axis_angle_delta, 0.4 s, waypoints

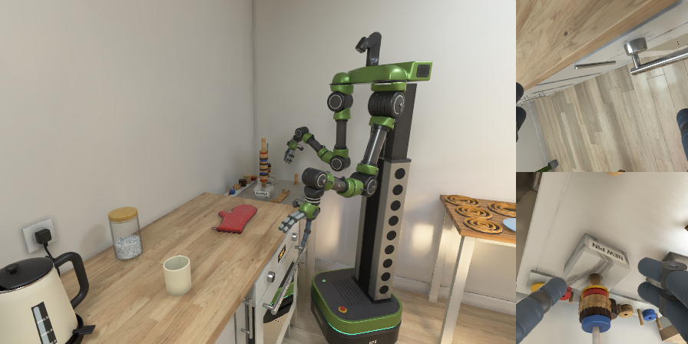R 322 -512 1036, 38 1 -92, 1 100 2, 61, tips 0 -40 145, 12 39 147, -12 39 147. L 583 464 982, 61 29 -74, -66 -32 -68, 126, tips 0 75 145, 12 -74 147, -12 -74 147. Base. Camera 894 1369 1513, -18 -94 -28, -98 19 -1

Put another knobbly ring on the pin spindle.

right position: 14.7 7.6 -2.6; rotation: 0.00 -0.05 1.00 17.3; gripper: 6.2; thumb: 0.0 0.0 0.0; index: 0.0 0.1 0.0; middle: 0.0 0.1 0.0
left position: 0.0 0.0 0.0
base: 0.0 0.0 0.0
